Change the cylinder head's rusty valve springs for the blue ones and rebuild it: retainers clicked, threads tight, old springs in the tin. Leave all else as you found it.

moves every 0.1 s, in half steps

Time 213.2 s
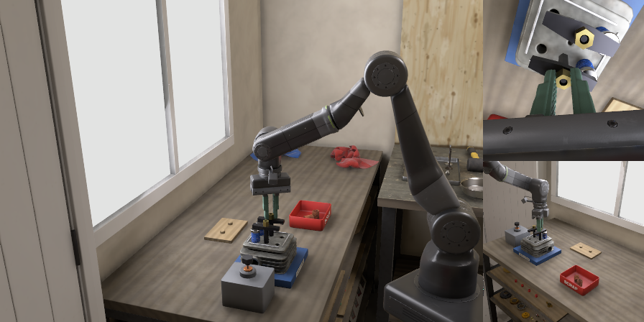C518 R516662597500600500400500498015e586552563

R503500500500604500500
R503500500500604500500
R503500500500604500500
R503500500500604500500
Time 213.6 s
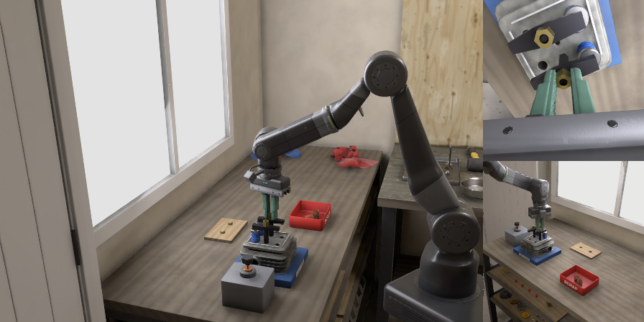C518 R516662597500600500427500569015e586552563

R503500500500604500500
R503500500500604500500
R503500500500604500500
R503500500500604500500
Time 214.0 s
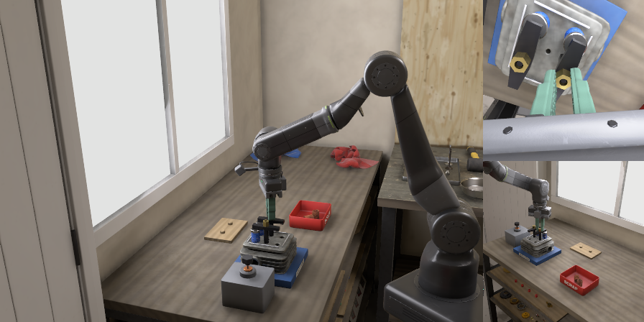C518 R516662597500600500497500600015e586552563

R503500500500604500500
R503500500500604500500
R503500500500604500500
R503500500500604500500
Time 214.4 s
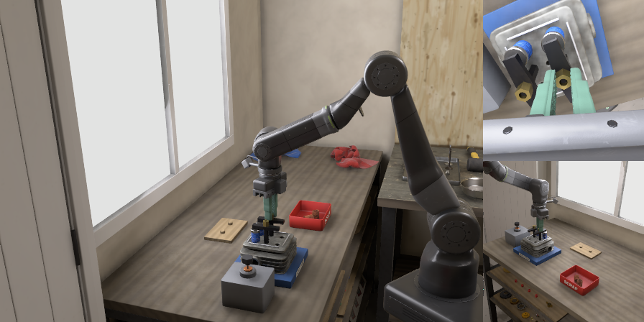C518 R516662598500600500560500580015e586552563

R503500500500604500500
R503500500500604500500
R503500500500602500500
R503500500500602500500
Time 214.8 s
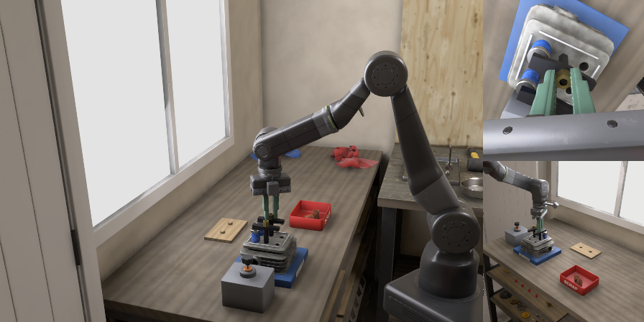C518 R516662598500600500600500505015e586552563

R503500500500604500500
R503500500500604500500
R503500500500600500500
R503500500500584500500
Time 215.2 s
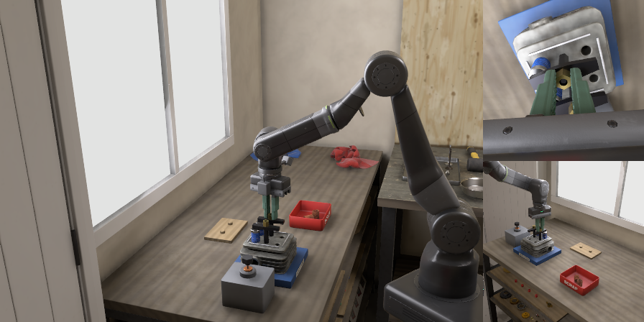C518 R516662598500600500577500436015e586552563

R503500500500566500500
R503500500500558500500
R503500500500552500500
R503500500500534500500
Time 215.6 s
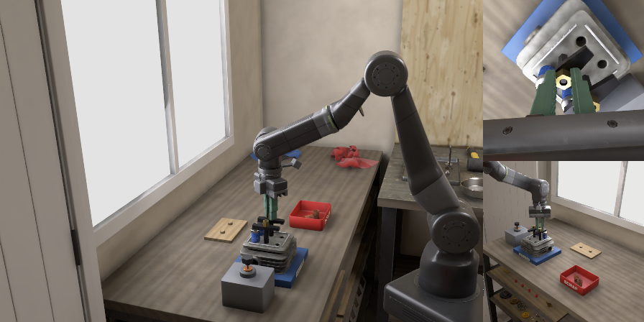C518 R517662598500600500546500411015e586552563

hold
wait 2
R503500500500502500511
hold
hold
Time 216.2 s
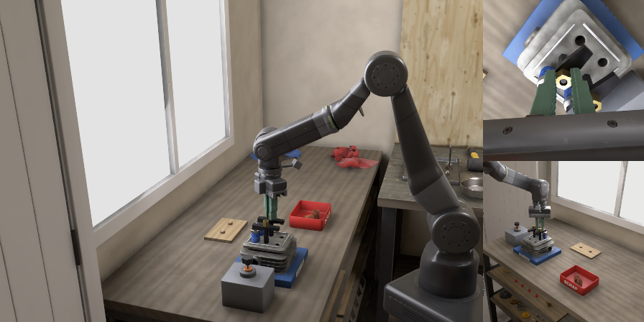C518 R517662598500600500544500410016e586552563

hold
hold
hold
R503490500
R501478499
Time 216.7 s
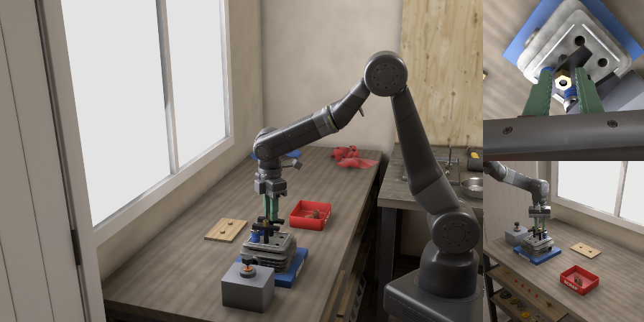C518 R517661597500600500543500410026e586552563

R501466496500490500500
R501458493500476500500
R496464486500454500536
R493478478500428500500
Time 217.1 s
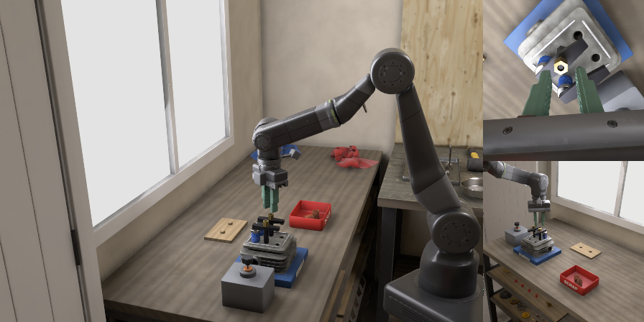C518 R516654596500600500559500419026e590550562

R491492471500410500500
R490498469500400500500
R488500468500394500500
R491500468500392500500
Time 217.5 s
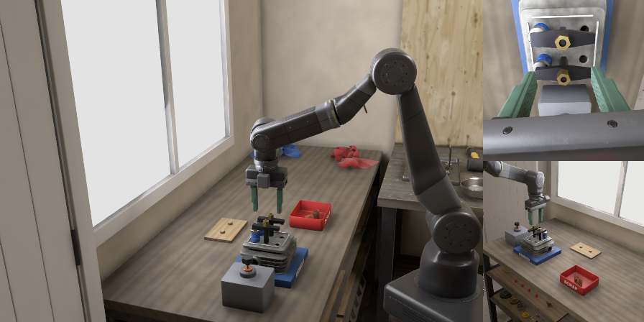C518 R513653589500600500598500479062e589550559

R491500468500392500500
R490500467500392500500
R488500468500392500500
R488500468500394500500
